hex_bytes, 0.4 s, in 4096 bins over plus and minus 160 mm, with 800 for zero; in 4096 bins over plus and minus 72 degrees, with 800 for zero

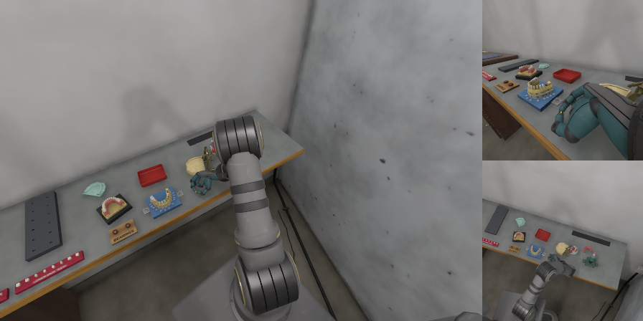R -165 655 441, -50 67 -56, -75 -1 66, 0, tips 15 29 90, 16 47 92, 5 37 56. Base. Head -39 48. Camera 688, 0 74 67, 100 0 0

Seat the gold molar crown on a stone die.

76C87D8727688B1865FFF7F97F3804800800800800800800800800800800800
